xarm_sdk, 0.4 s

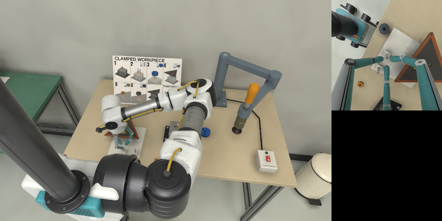R 390 70 79, 0 0 -100, 100 0 0, 19, tips 0 -16 200, 14 8 200, -14 8 200. Base. Camera -166 -232 1016, 65 9 -75, 13 -99 -1
arm.set_servo_cartesian([390.1, 69.8, 79.1, 180.0, 0.2, 89.9])
arm.set_gripper_position(95)
arm.move_thumb(0.0, -16.4, 199.5)
arm.move_index(13.8, 8.0, 199.6)
arm.move_middle(-13.8, 8.0, 199.6)
base.move(0.0, 0.0, 0.0)

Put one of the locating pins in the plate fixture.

arm.set_servo_cartesian([389.5, 72.1, 44.5, 180.0, 0.2, 89.9])
arm.set_gripper_position(93)
arm.move_thumb(0.0, -16.6, 199.9)
arm.move_index(13.9, 8.2, 199.6)
arm.move_middle(-13.9, 8.2, 199.7)
base.move(0.0, -0.1, 0.0)
